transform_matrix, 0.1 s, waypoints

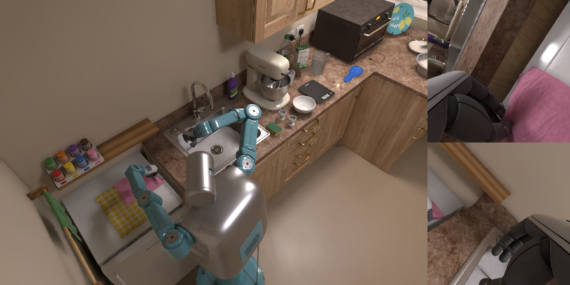R 431 -254 1122, 9 -2 -100, 99 -14 9, 36, tips 15 21 124, 21 72 125, 4 73 125. L 622 -65 866, 30 -9 -95, 23 97 -2, 1, tips 16 -41 123, 21 -57 124, 4 -57 124. Base. Camera -425 506 2399, 44 -49 -75, -79 -61 -6
right matrix: 0.141 0.986 0.087 0.431 0.990 -0.140 -0.016 -0.254 -0.004 0.089 -0.996 1.122; gripper: 0.036; thumb: 0.015 0.021 0.124; index: 0.021 0.072 0.125; middle: 0.004 0.073 0.125
left matrix: -0.926 0.230 0.298 0.622 0.214 0.973 -0.086 -0.065 -0.310 -0.016 -0.951 0.866; gripper: 0.001; thumb: 0.016 -0.041 0.123; index: 0.021 -0.057 0.124; middle: 0.004 -0.057 0.124
base: 0.000 0.000 0.000

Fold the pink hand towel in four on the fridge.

right matrix: 0.146 0.985 0.088 0.431 0.989 -0.145 -0.020 -0.254 -0.007 0.090 -0.996 1.122; index: 0.021 0.071 0.125
left matrix: -0.925 0.228 0.305 0.622 0.217 0.974 -0.068 -0.064 -0.312 0.003 -0.950 0.862; gripper: 0.000; thumb: 0.017 -0.056 0.117; index: 0.020 -0.046 0.120; middle: 0.005 -0.054 0.123
